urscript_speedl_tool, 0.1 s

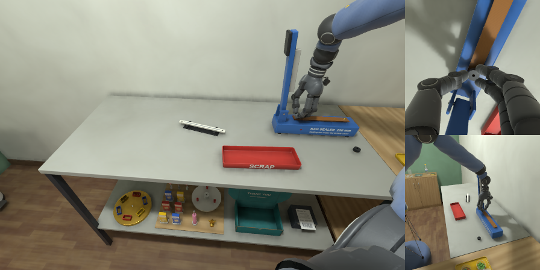R 437 489 726, -5 100 0, 21 1 -98, 13, tips 0 -19 176, 15 16 178, -15 16 177. Camera 590, 0 65 76, 100 0 0

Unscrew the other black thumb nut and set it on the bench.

speedl(in_tool([-0.004, -0.002, 0.004, -0.01, 0.00, -1.96]), a=5)
rq_move(255)
set_thumb([0.000, 0.000, 0.000])
set_index([0.000, 0.000, 0.000])
set_middle([0.000, 0.000, 0.000])
